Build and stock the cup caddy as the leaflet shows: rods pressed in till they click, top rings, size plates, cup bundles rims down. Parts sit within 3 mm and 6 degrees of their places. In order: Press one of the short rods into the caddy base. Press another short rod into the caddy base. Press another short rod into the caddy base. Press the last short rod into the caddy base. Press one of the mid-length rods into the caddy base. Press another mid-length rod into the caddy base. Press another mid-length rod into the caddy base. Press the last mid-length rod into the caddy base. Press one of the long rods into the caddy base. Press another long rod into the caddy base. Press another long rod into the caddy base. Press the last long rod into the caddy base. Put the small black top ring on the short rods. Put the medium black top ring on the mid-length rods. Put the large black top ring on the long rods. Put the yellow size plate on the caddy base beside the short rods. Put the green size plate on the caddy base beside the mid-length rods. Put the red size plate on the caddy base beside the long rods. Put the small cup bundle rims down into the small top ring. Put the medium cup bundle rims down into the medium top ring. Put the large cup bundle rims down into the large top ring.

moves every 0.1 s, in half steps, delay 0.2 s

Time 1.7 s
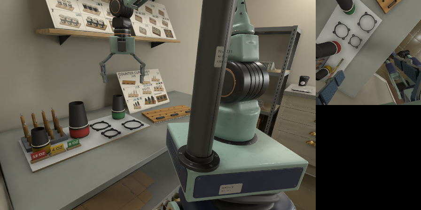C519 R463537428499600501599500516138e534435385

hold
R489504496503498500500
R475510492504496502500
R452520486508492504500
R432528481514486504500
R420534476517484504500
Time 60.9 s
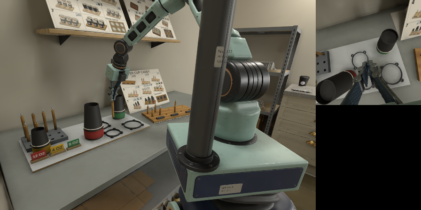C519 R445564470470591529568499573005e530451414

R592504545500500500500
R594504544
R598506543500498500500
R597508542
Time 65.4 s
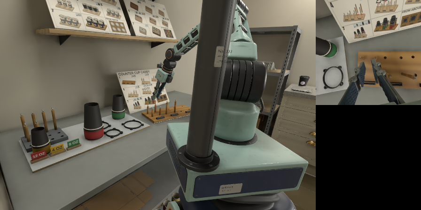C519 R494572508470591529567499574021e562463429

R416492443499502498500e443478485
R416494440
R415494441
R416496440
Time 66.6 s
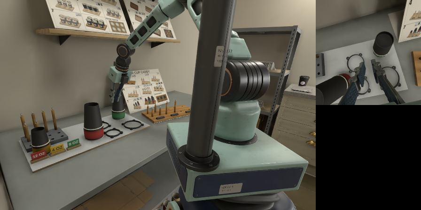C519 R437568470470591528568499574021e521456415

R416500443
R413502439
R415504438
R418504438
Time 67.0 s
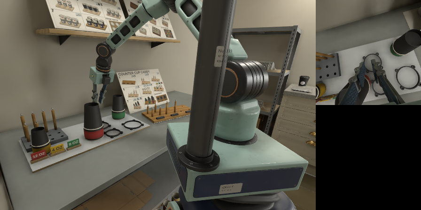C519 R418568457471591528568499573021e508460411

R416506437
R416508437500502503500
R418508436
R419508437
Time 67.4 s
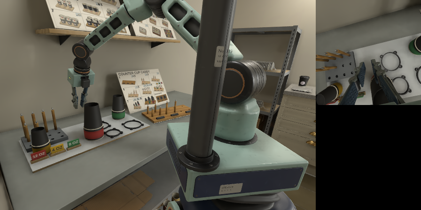C519 R400569443471591528568500573021e495466404

R418510436e443550472
R419510437
R423510442
R435506450
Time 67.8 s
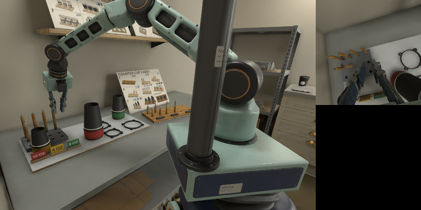C519 R382571428471591528569500572021e482476398

R454506463
R473502481
R489500493
hold
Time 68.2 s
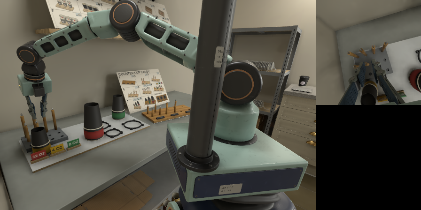C519 R370573419470591528569500572021e475485391

R500500500
hold
R497508503
R492518506500502500500
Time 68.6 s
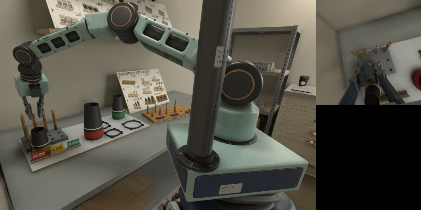C519 R369573418470591528569500572021e475485391

R491528508
R491528508
R492518506
hold
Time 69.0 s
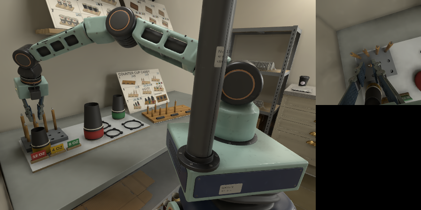C519 R368577419470591528570500572021e473490391

hold
R501500502500500500479
hold
hold
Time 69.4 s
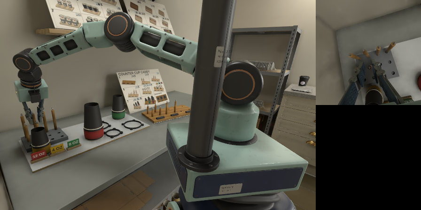C519 R367578420470591528570500572021e472491391

hold
hold
hold
R500496500
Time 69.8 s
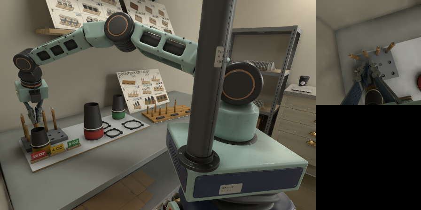C519 R367579420470591528570500572005e472491391

R500480500
R501458502
R509436508
R523424518500502500500
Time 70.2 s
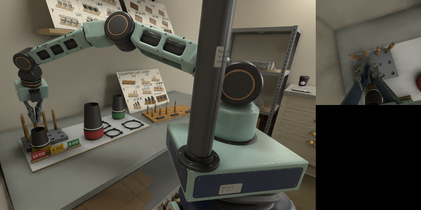C519 R367576420470591528570500572005e473489391

R547428534
R565442547500504500500
R576458557499504498500
R581468560499504498500e565442537
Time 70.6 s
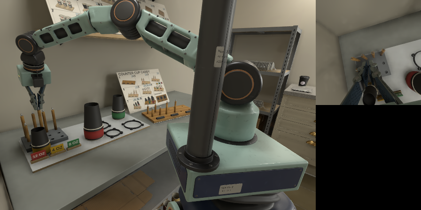C519 R374561426470591529570500571005e482475395

R582474562
R584478563499504498500
R582482562
R584486563500504497500
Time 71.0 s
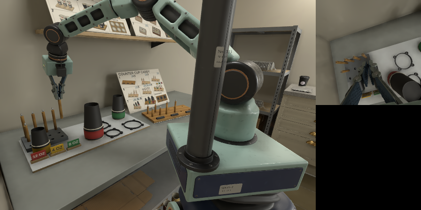C519 R392554439470591530572501569005e496463402

R582486562
R584488563500504500500
R585490562
R584492563499504498500
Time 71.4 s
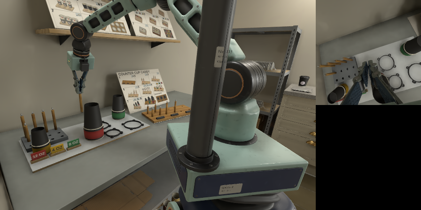C519 R410551453472591531574500567005e509455406

R584492563e555484519
R584494563502504499500e555486519
R585496562500504500500e552488516
R582496562499504498500e550492513
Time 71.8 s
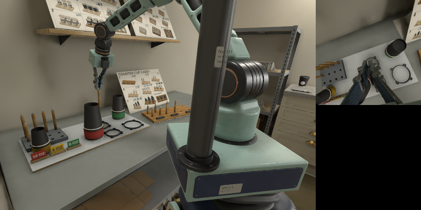C519 R428549467473591531576500566005e522451410

R584498563
R584502563500504500500
R582502562500504500500
R584502563500504500500
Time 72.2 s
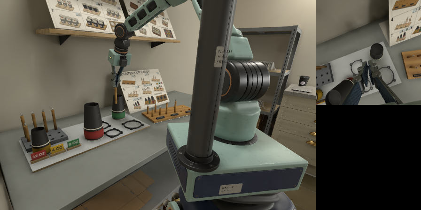C519 R447548481474591532577500564005e532449413

R584506563
R584508563502504499500
R584510563502504499500
R582510562500504500500
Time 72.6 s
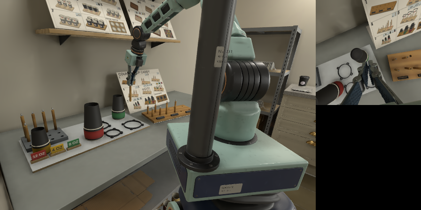C519 R465549495474591532579500562005e542451417

R584514563500504500500
R584518563e547526528
R582522562502504499500
R584524563
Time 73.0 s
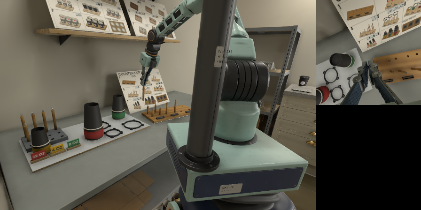C519 R483552509476591533580500559005e551455423

R580528561501504502500
R578534560
R576540557502504499500
R574544555502504499500
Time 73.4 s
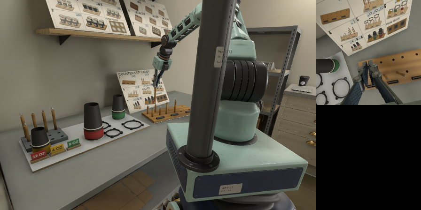C519 R501558522476591534582500557005e560463429

R570548553502504499500
R564548548
R545540535501502502500
R529526523
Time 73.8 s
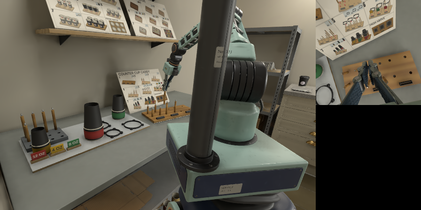C519 R517568534477591534583500556005e565474436

R515512511502502499500
hold
R497500500
hold
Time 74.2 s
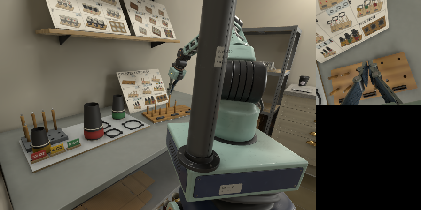C519 R523573539478591535584500555005e567477438

hold
hold
R499512498
R499524498
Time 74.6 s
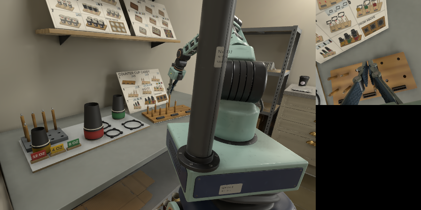C519 R522573539478591535584499555005e566477438

R499530498
R500528500
R500528500
R500528500
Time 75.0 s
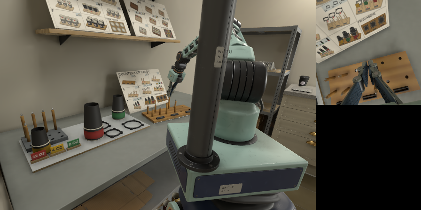C519 R522578539478591535584499555005e566479439

R502524499
R502524499497498500500
R500510497
R500494497e504500499
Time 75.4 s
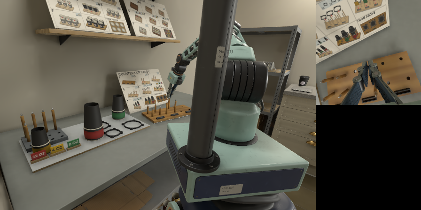C519 R522580539477591536584499555005e566481440

R499492498e504498499
R500490500e502498499
Re497496500
hold
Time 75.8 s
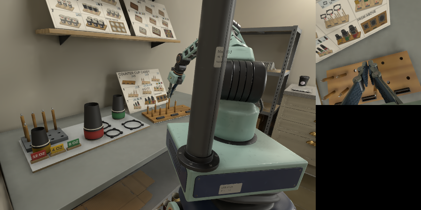C519 R522580539478591534583500555005e567481439

hold
R500490497500500500515
hold
R500492497
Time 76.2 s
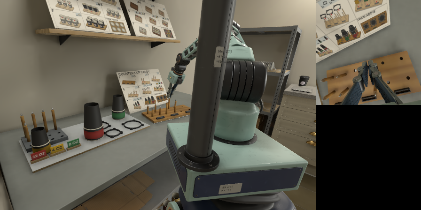C519 R522579539478591534583500555005e566481439

hold
R500502500
R493482495
R483464486
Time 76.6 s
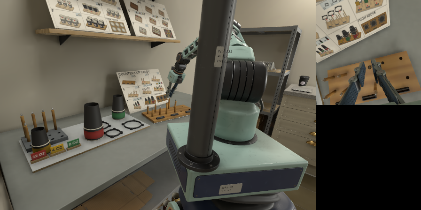C519 R522578539478591534583500555021e566480439

R459456469501498502500
R439456455
R421464443500498500500e473450473
R415478438500496500500
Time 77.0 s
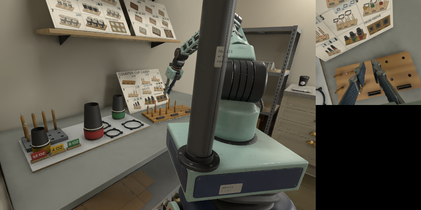C519 R514570533477591535583500556021e564471435

R412488438
R415494438500496500500
R411496436501496502500
R415498438
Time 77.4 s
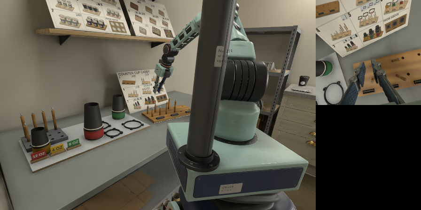C519 R495566519476590535581500558021e555462429

R414500437500496500500
R411500436500496500500
R414500437501496502500
R414500437
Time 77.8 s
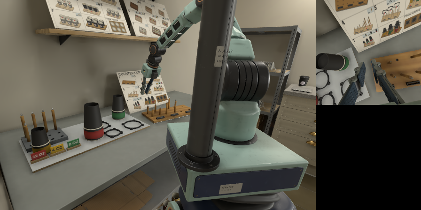C519 R476566505474590535580499560021e543457424

R415498435500498500500
R412498435500496500500
R415496435501496502500e451494476
R417498434501496502500
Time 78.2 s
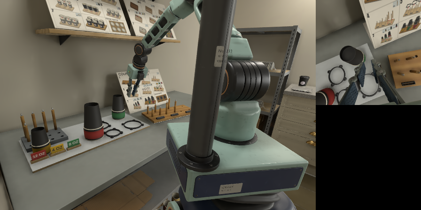C519 R457565491473590535579500562021e531454418

R414498434501496502500
R414498434
R415498433501498502500
R418500433501496502500
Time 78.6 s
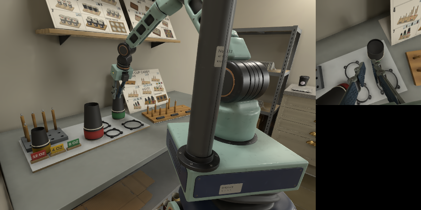C519 R438565476471589535577500564021e519453411

R418502433501496502500
R418504433501496502500
R417508428501496502500
R416508430501496502500
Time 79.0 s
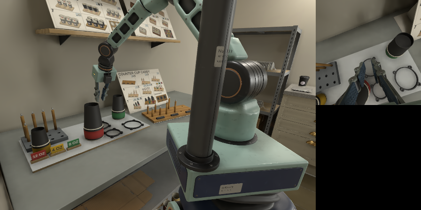C519 R420565461469588535575500566021e508455404

R418508430e450524474
R418510430501496502500e450526474
R417512428e449528470
R421512430503496503500e448532468
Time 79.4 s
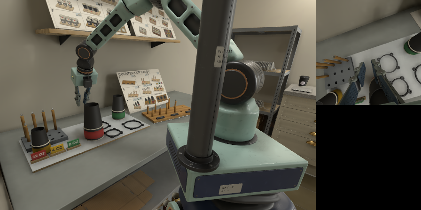C519 R402567445468588535574500568021e496460398

R420512429
R418512430501496502500
R418512430501496502500
R418512430503496503500
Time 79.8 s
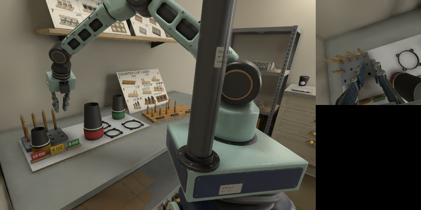C519 R385570429466587535572500569021e485468391

R421510433503496503500
R429508440501496502500
R445506452501496502500
R463504468
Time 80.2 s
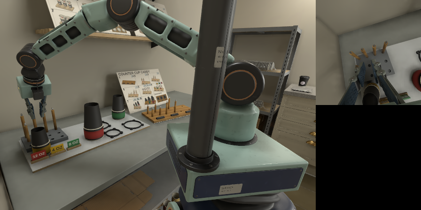C519 R368572415465587535570500571021e474480383

R480502485
hold
R500500500
hold
